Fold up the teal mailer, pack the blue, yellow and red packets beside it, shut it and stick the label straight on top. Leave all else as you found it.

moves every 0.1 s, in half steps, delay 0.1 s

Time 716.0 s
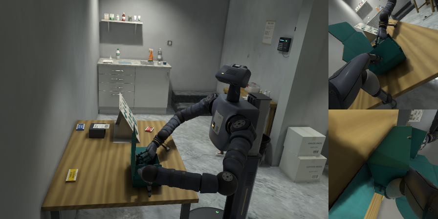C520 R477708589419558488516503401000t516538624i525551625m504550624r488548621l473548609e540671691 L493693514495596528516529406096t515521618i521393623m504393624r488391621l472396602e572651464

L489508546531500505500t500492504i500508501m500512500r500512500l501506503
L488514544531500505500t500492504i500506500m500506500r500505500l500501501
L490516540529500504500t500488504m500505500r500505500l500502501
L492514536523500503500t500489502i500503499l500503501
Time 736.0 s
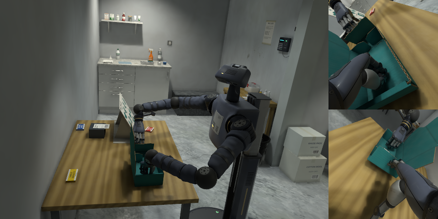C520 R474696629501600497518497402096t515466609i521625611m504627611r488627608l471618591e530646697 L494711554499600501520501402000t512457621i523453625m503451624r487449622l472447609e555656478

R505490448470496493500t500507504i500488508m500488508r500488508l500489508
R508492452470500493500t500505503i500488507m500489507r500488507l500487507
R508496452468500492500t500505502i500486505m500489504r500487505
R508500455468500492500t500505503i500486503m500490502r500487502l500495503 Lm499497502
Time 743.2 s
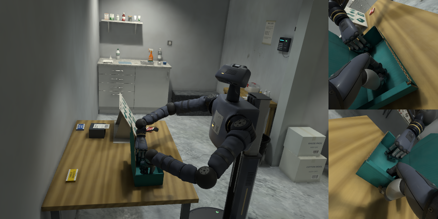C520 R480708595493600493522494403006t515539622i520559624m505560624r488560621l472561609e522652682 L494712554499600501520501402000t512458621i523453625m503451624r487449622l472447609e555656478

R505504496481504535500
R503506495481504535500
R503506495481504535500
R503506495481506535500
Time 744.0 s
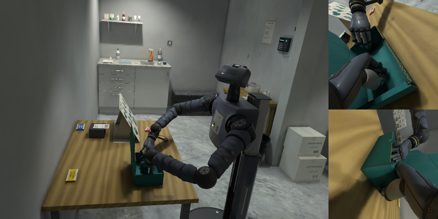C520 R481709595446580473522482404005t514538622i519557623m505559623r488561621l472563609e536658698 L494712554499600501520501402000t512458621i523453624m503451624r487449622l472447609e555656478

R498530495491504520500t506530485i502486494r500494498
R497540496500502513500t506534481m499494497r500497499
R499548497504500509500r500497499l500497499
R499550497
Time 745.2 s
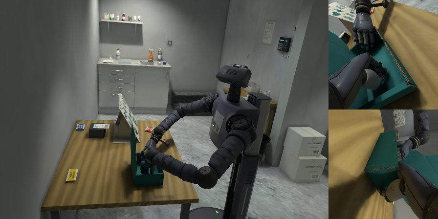C520 R481710594438574473520482404008t511534622i522555622m504558622r488560621l473563609e540663698 L495712554499600501520501402000t512458621i522452624m503451624r487449622l472447609e555656478

R496550503i500501500l500503500
R495542504502498508500t502503499 Li500498501
R494518503506498506500
R491492504507498499500t503505498e490484502
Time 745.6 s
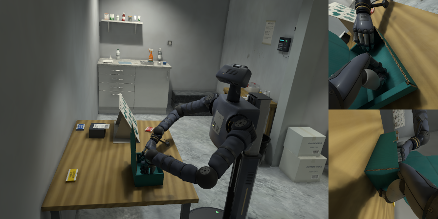C520 R482710594440576473521482404013t511531622i522557622m503561623r488564621l473567609e539662698 L494712554499600501520501402000t512458621i522453624m503451624r487449622l472447609e555656478

R488470501508496489500t503505498e476466498
R487454500510494478500 Lt500500499
R490454497512494470500t502501500i500504502m501505503r499502501l500501500 Lt500500499
R493458496513496466500t502498502i499506502m501503502r499496501l500495500 Lt501500500
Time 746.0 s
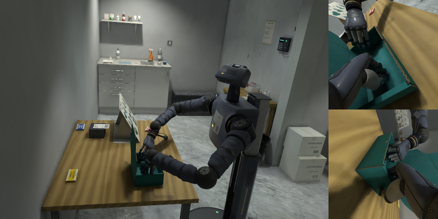C520 R481704594452585478522487403010t514534621i522557622m503561623r488564621l473567609e534656697 L494712554499600501520501402000t512458620i522453624m503451624r487449622l472447609e555656478

R493460496513496466500t502504501i499502501m501501501 Lt500500501
R490464497516496466500t500496503i499505502m500501501r500498500l500498500
R490466497516496466500t500495502r500504500l500504500
R491466495514498465500t499494502i500504501l500505500
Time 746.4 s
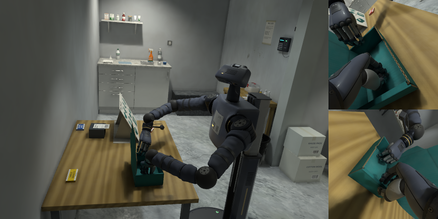C520 R481696594475596486522492403017t515532624i521563625m504564625r487561622l473563609e527650691 L494712554499600501520501402000t512459621i522453624m503451624r487449622l472447609e555655478

R491470500513498464500t500497501m500501500 Lt500500499
R491474504511498467500
R494486503506498480500t500501500
R496498500 L501520494
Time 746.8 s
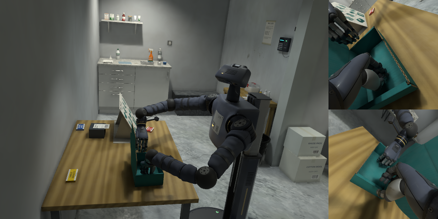C520 R480689595499600494522494403023t515527625i521565625m504565626r487566622l473568609e520645683 L494712554500600501520501402000t512459620i522453624m503451624r487449622l472447609e555655478

Lt500499500
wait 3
R497506501
hold
R497506501 Lt500499500
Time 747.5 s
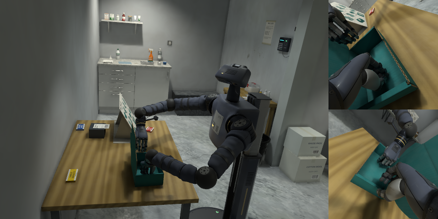C520 R480690595500600494523494403022t515528625i521565625m504565625r487566622l473568609e520645682 L494712554500600501520501402000t512459621i522453624m503451624r487449622l472447609e555655478

R496504498 Li500498501
hold
hold
R496498507498508495500t500491500i500508500m500508500r501508500l500508500
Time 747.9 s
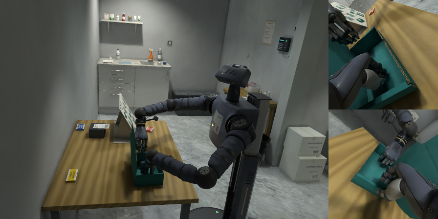C520 R480690595500600494523494403022t515528625i521565625m504565625r487566622l473568609e520645682 L494712554500600501520501402000t512459621i522453624m503451624r487449622l472447609e555655478

R494492520496520486500t500483500i500517500m500517500r501512500l500516500
R493488530494528481500t500481500i500519500m500517500r500518500l500519500
R494488533493530478500m500513500
R494490533492530477500r500509499e520494535
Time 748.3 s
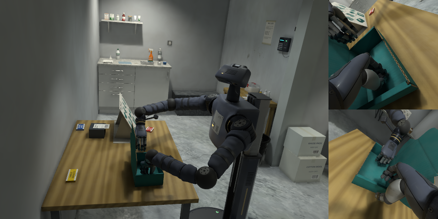C520 R480688599507599491510491401050t515515625i521580626m504580626r488577622l473583610e522645686 L494712554499600501520501402000t512459621i522453624m503451624r487449622l472447609e555655478

R493490530492532477500
R492488532493532478500
R494490533493530478500
R488492530492530477500
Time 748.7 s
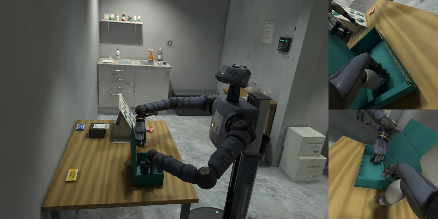C520 R480685605520596483485485402062t515508625i521585625m504586626r488586621l473588609e526644693 L494712554499600501520501402000t512459621i522453624m503451624r487449622l472447609e555656478

R481494524491530479500
R473496517492530480500
R467498514493530478500
R464498512493530478500 Lt500499500
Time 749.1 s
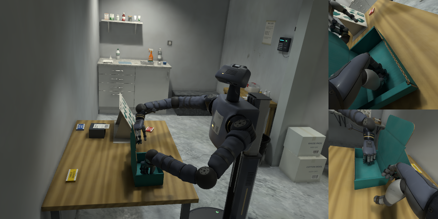C520 R477683611529591471461484409062t515508625i521585625m504586626r488586621l473588609e530645698 L494712554499600501520501402000t512459621i522453624m503451624r487449622l472447609e555656478

R464500512493530478500
R464500512492530480500
R464500512492530480500
R464500512493530478500e501494503
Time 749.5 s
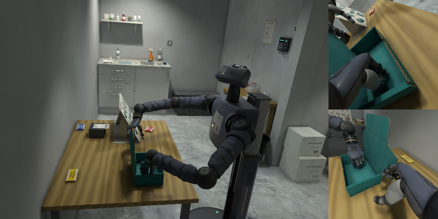C520 R470682613535584459440487421062t515508625i521585625m504585626r488586621l473588609e530645698 L494712554499600501520501402000t512459621i522453624m503451624r487449622l472447609e555656478

R465500511493530478500e501492503
R466500509492530480500
R467502507492530480500
R467504503492532477500
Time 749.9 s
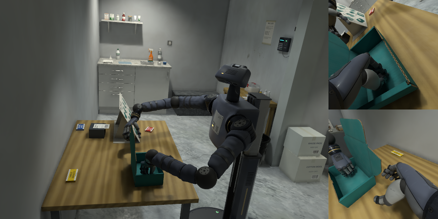C520 R463681615537576447423493437062t515508625i521585625m504586626r488586621l473588609e530644698 L494712554499600501520501402000t512459621i522453624m503451624r487449622l472447609e555655478

R468504492492532477500
R466506487492530480500 Li501497501
R466506487492530480500
R466506487493530478500
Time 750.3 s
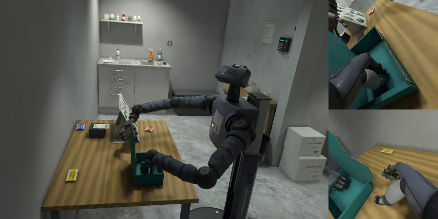C520 R457681614535566434410504456062t515508625i521585625m504586626r488586621l473588609e530645697 L494712554499600501520501402000t512459621i522453624m503451624r487449622l472447609e555656478

R468506488493530478500
R469506486492530480500
R469506486492530480500e490486493
R468506488493530478500
